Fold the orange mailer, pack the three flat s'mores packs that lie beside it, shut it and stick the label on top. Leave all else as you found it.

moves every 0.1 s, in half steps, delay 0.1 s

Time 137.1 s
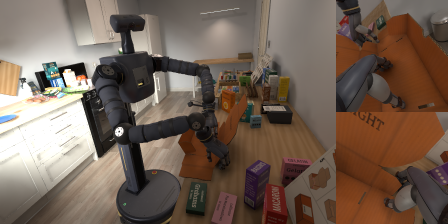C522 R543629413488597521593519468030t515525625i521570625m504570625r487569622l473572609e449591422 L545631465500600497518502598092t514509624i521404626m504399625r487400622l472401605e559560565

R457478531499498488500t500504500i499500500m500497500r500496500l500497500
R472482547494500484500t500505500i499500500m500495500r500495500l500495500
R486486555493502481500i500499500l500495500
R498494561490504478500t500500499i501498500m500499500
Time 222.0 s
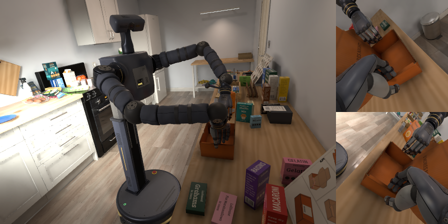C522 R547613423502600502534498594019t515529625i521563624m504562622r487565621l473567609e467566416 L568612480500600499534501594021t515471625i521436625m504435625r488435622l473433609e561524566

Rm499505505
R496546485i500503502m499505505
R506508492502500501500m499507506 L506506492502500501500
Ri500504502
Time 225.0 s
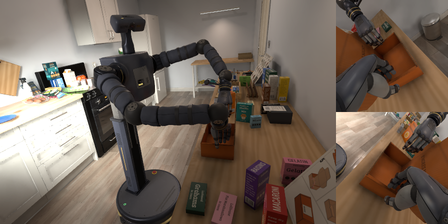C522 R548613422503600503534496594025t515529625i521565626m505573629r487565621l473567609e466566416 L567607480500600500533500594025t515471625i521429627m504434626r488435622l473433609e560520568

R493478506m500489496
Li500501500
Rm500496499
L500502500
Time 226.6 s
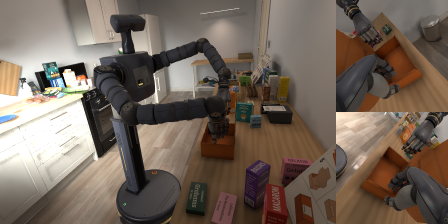C522 R545606421503600502536497593022t515528625i521565626m504565626r487566621l473568609e464565413 L566603480500600496535503594022t515472625i521435626m504435625r488434622l473432609e560519570

R487504470496520500500 L500470509468520498500i500498500m500498500
R487506470494522499500t500497500i500502500m500503500r500503500l500503500 L507468510466514498500t500503500i500497500m500497500r500497500l500497500
R488506468494522499500 L513466506463508494500l500498500
R488506468496520500500t500497500i500503500m500503500r500503500l500503500e472496485 L523466506463498494500t500503500i500497500m500497500r500497500l500497500
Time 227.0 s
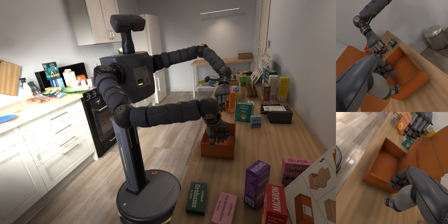C522 R543607415502600497550501587028t515525625i521568626m504568626r487569621l473571609e458566410 L567596481500596472546524585027t515474625i521432626m504432625r488431622l473429609e562528583

R490506469496520500500 L536466508468486494500
R489506471496522500500t500497500i500503500m500503500r500503500l500502500 L544466509471478496500t500503500i500497500m500497500r500497500l500497500
R488506473498522499500 L551468513474474495500
R489506471498522499500t500498500i500502500m500502500r500502500l500502500 L555474514478470494500t500503500i500497500m500497500r500498500l500498500
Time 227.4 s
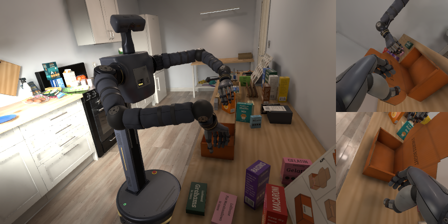C522 R541608409502600494561504579033t515523625i521571626m504571626r487571621l473573609e452566407 L574589482507588453540540582032t515476625i521429626m504429625r488429622l473426609e560536596

R492504474497520501500 L558476518483466494500
R492504474497520501500t500498500i500502500m500502500r500502500l500503500 L561478521485464495500t500503500i500498500m500498500r500498500l500498500
R494504475497522501500 L562480524486464496500r500498500
R494504475497522501500t500497500i500502500m500502500r500502500l500502500 L562482528488464497500t500503500i500498500m500498500r500497500l500497500
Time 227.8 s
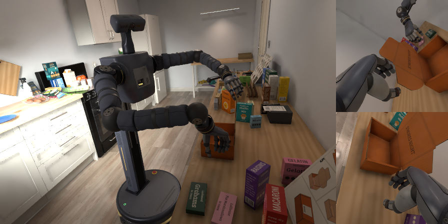C522 R539610402500600492574505567038t515521625i521573626m504574626r487574621l473576609e448566406 L589583486526579445519552583039t515480625i521426626m504426625r488426622l473424609e557538604

R496504476499522502500 L563480531488464497500
R494506475499522502500t500497499i500502499m500502499r500502500l500502500 L563482535489464495500t500503500i500497500m500497500r500497500l500497500
R493504477500520500500 L564484538489464495500
R495504478500520500500t501498500i500503500m500502500r500502500l500502500 L562484542488464497500t501503500i500497500m500497500r500498500l500498500
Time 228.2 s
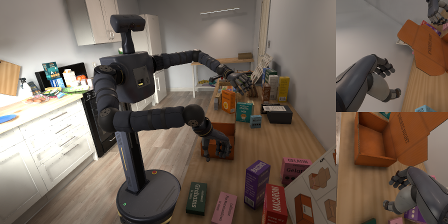C522 R538611397498600491584507554043t514518624i521575625m504576625r487576621l473578609e445566405 L603579493543574448498558581044t514483625i521424626m504423625r488423622l473421609e555538609

R495504478499522502500m500502500 L561484545488464497500
R495504478499522502500t500498500i500502500m500502500r500502500l500502500 L559486549491462496500t500503500i500498500m500498500r500498500l500498500
R495504478500522500500i500501500 L559488553491462496500
R495504478500520500500t500498500i500502500m500502500r500502500l500503500e493500497 L556490554490464498500t500502500i500498500m500498500r500497500l499497500e494496513
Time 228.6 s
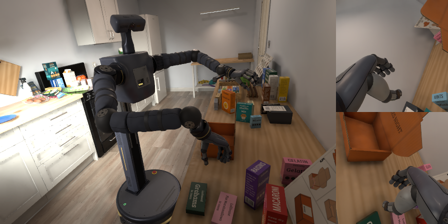C522 R537611392496600492591507541047t515516624i521578625m504578625r487578621l473580609e442566404 L615576502556569454481564574049t515485625i521421626m504421625r488421622l473419609e553538613

R497504479500520500500l500502500e491494496 L555492558492464498500
R497504479502522501500t500498500i500502500m500502500r500502500l500502500 L555492563492462498500t500502500i500497500m500497500r500497500l500497500
R495502478502522501500 L553498566493462501500
R495502478500522500500t500498500i500502500m500502500r500503500l500502500 L551500567494462504500t500503500i500497500m500497500r500497500l500498500
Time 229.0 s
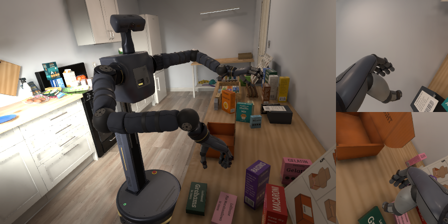C522 R536612388494600494596507526051t515514624i521580625m504579625r487580621l473582609e440565403 L628574515568566467463569562053t515487625i521419626m504419625r488418622l472416609e552537616

R497504479500520500500 L548502568494462504500
R497504479500520500500t500498500i500502500m500502500r500502500l500502500 L544506571494462504500t500503500i500497500m500497500r500497500l500498500
R497504479502522501500e496498498 L541512574494464508500l500498500e498498504
R497504479502522501500t500498500i500502500m500502500r500502500l500502500 L537518572494466513500t500503500i500497500m500497500r500497500l501499500e500496500
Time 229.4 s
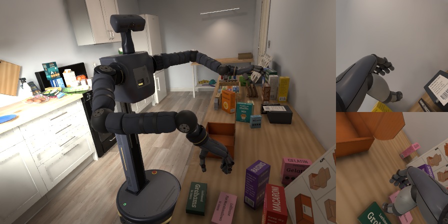C522 R535613383493600495599507511054t515512624i521581625m504581625r487582621l472584609e439565403 L638574531573567484445571545059t515490625i521416626m504416625r487415622l472414609e551538618

R497504479501522498500 L532526570494468517500l500499500e497496503
R497504477501522498500t500497500i500502500m500503500r500503500l500502500 L525536564494472523500t500504500i500497500m500497500r500497500l500497500e500498500
R497504477502520501500i500502500m500502500 L517544554495480531500e497494503
R498504475500520500500t500497500i500503500m500503500r500502500 L509550544498488534500t500503500i500497500m500497500r500497500l500497499e500494500
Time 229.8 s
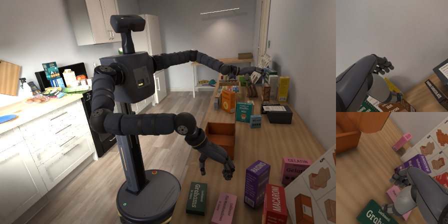C522 R534614378493600498600507494058t515510624i521583625m504584625r487584621l472587609e438565402 L645580547566575496428564527065t515493625i521413626m504413625r487412622l473411609e550538618

R499506473501522498500l500501500e500498500 L501552531497494536500e500492500
R501504470501522498500t500497500i500503500m500503500r500503500l501500500e505500503 L494550523494500537500t500502500i500498500m500498500r500498500l500498499e501488498
R504506467501520498500e512502503 L488546517493504539500l500499500
R507506466499520497500t500497500i500503500m500503500r500503500l500503499 L483542512491506538500t500503500i500498500m500498500r500498500l500498500
